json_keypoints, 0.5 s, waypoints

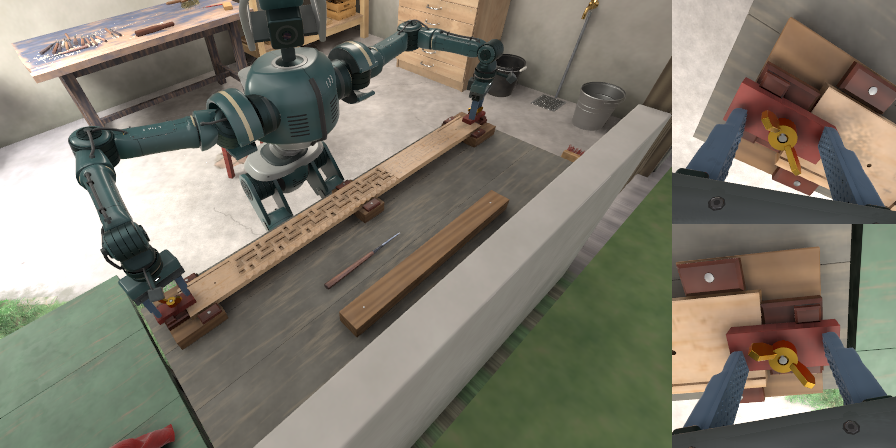R 294 -573 881, 0 0 -100, 13 -99 0, 63. L 292 582 880, -1 0 -100, 30 -95 0, 61. Base. Camera 899 -539 1576, -55 41 -73, 65 76 -6
{"right": {"points": [294.5, -573.4, 1001.2, 289.0, -532.1, 881.3, 300.0, -614.1, 881.1]}, "left": {"points": [292.8, 582.1, 1000.3, 303.6, 543.2, 880.3, 279.6, 620.2, 880.3]}, "base": [0.0, 0.0, 0.000]}

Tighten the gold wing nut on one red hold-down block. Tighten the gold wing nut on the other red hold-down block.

{"right": {"points": [294.6, -573.3, 1001.1, 277.0, -535.6, 881.2, 312.1, -610.4, 881.1]}, "left": {"points": [292.5, 582.0, 1000.1, 315.0, 547.0, 880.1, 267.9, 615.5, 880.1]}, "base": [-0.1, 0.0, 0.000]}
